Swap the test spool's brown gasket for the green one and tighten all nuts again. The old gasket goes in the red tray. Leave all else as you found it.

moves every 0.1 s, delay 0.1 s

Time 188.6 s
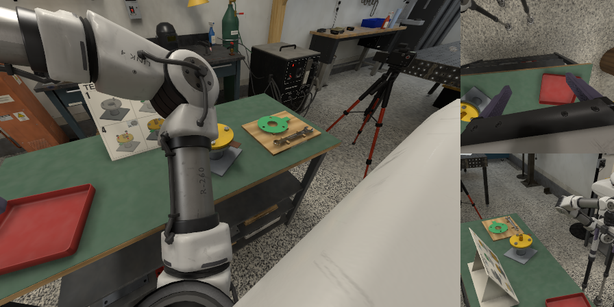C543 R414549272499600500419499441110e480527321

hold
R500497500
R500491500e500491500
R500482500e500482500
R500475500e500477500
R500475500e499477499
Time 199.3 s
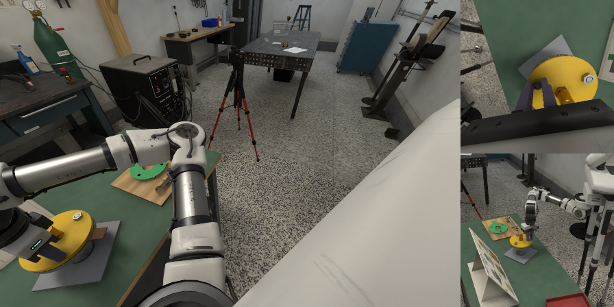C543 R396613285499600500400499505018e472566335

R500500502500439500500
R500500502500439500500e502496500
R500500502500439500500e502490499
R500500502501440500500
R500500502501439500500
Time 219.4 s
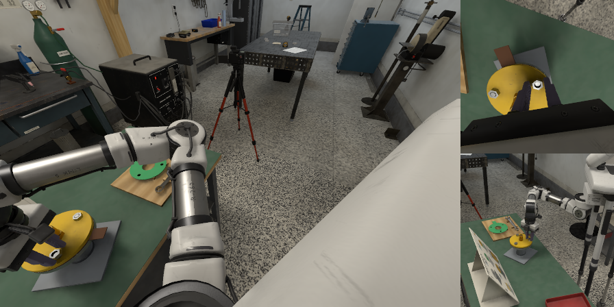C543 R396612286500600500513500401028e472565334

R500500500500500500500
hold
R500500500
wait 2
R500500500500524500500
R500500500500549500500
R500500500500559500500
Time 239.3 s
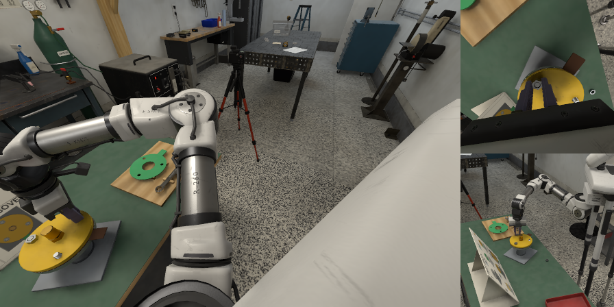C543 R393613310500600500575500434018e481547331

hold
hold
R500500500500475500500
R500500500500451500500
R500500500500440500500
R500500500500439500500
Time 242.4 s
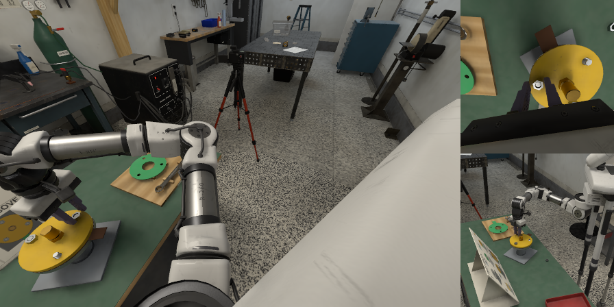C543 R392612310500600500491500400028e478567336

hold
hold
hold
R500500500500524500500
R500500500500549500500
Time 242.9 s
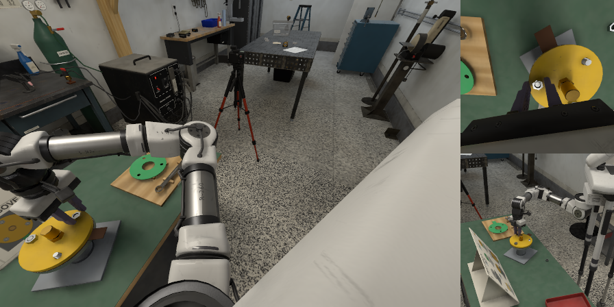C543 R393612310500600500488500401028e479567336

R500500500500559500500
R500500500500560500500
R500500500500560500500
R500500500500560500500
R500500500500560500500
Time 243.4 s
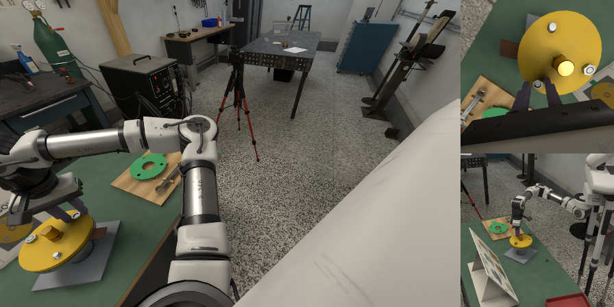C543 R393612310500600500407500463028e480561335

R499500500500560500500
R500500500500560500500
R500500500500560500500
R500500500500559500500
R500500500500559500500
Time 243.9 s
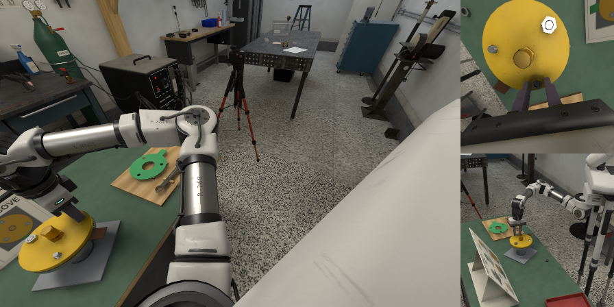C543 R392612310500600500432500573028e480554333

R500500500500560500500
R500499500500560500500
R500500500501560500500e500496499
R500500500500560499500e499502501
R500500500500560500500
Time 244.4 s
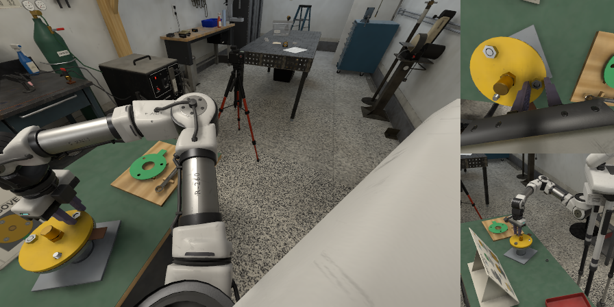C543 R393612310500600500533500594028e481550332

R500500500500560500500e500498499
R500500499501560500500e500500500
R500500500500560500500e499500500
R500500500500560500500e499503501
R500500500500560500500
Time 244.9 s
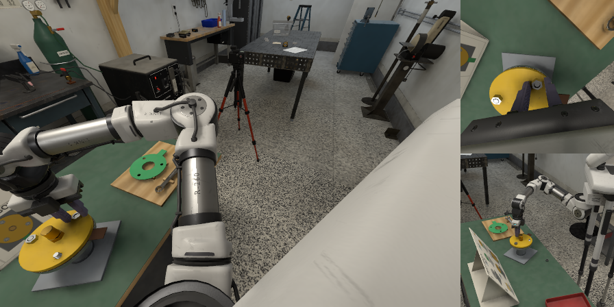C543 R393612310500600500597500525028e481549332

R500500500500559500500e499501500
R500499500500556499488e499503501
R500500500500536500500
R500500500500514500500
hold
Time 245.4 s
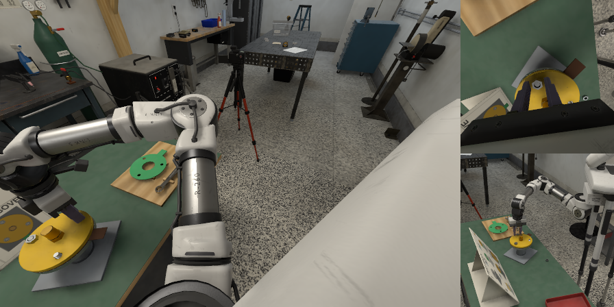C543 R393612310500600500582500443028e481549332

hold
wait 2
R500500500500499500497
hold
R500500500500500500500
hold
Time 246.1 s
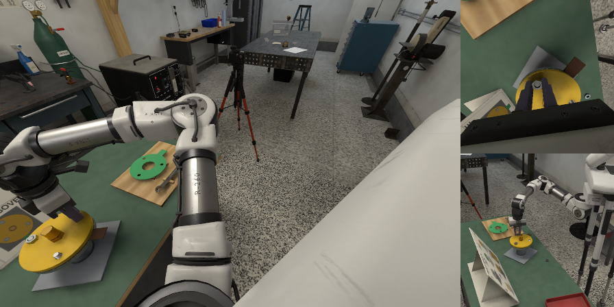C543 R393612310500600500582500443018e481549332

R500500500500496500500
R500500500500475500500
R500500500500453500500
R500500500500442500500
R500500500500439500500
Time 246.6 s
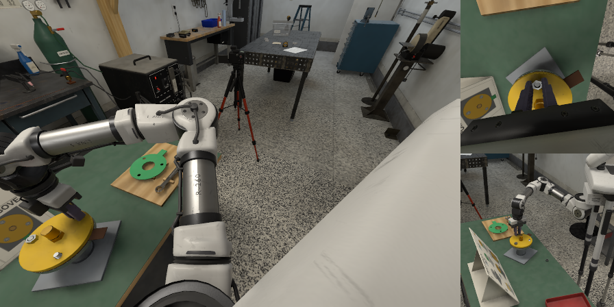C543 R393612310500600500600500495018e480553333

R500500500500439500500
R500500500500439500500
R501500500500439500500e500517504
R501500500499439500500
R501500500499439500500
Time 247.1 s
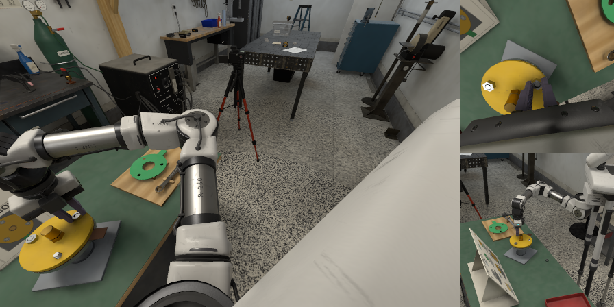C543 R393612310500600500549500587018e480560335

R501500500500439500500
R501500501500439500500
R501500501500439500500
R501500501500439500500
R501500501500439500500
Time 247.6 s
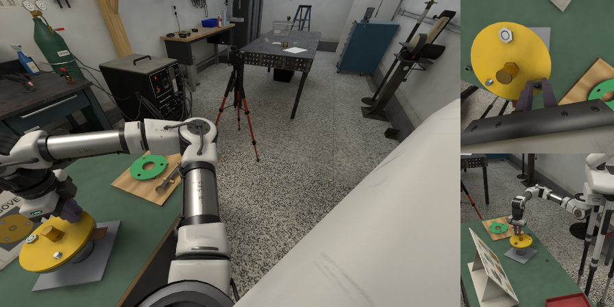C543 R392612310500600500443500582018e479566336

R501500501500439500500e499503500
R501500501500439500500e501493499
R501500501500439500500
R501500501500439500500
R501500501500439499500
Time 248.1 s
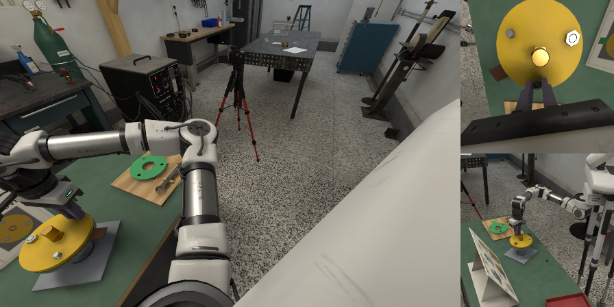C543 R393612310499600500401499485018e479567336

R500500501500439499500e499494499
R500500501500439500500
R500500501500439500500e500500500
R500500501500439500500
R500500501500443500510
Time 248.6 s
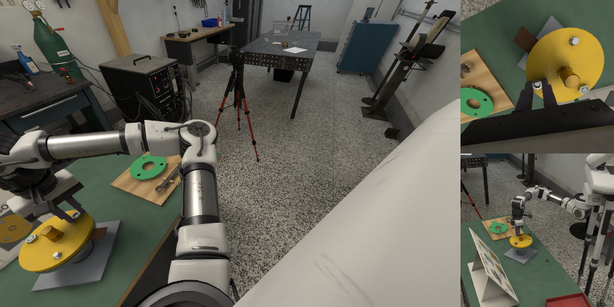C543 R392612310500600500469500405018e478567336

R500500501500463500500
hold
R500500501500498500500
hold
hold
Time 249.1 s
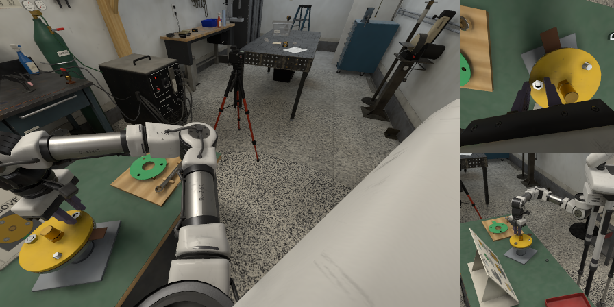C543 R393612310500600500502500400028e478568336

hold
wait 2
R500500500500524500500
R500500500500548500500
R500500500500559500500
R500500500500560500500
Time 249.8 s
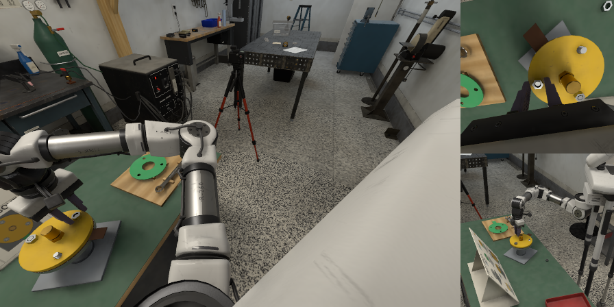C543 R392612310500600500449500414028e479566336

R500500500500560500500
R500500500500560500500
R500500499500560500500
R500501500500560500500
R500500500500560500500
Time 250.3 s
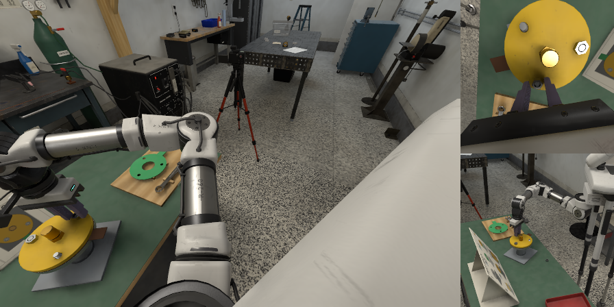C543 R392612310500600500400500506028e480559335

R500500500500560500500
R500500500500560500500
R500500499500560500500e501488497
R500500500500560500500
R500500500500559500500
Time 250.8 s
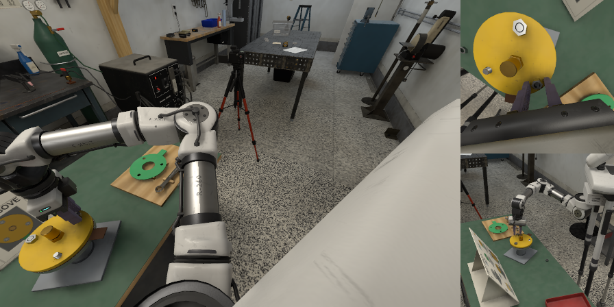C543 R393612310500600500459500591028e480553333

R500499500500560500500
R500500500500560499500e500490497
R500500500500560499500e499500500
R500500500501560500500e500499500
R500500500501560500500e500503501
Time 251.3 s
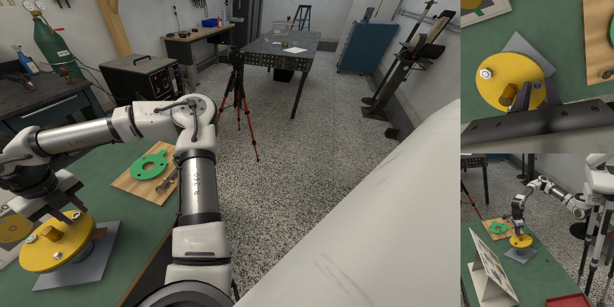C543 R393612310500600500570500571028e481549332

R500500500500560500500e501503501
R500500500500559500500
R500500500500559500500e500500500
R500500500500560500500e500500500
R500501500500556500488
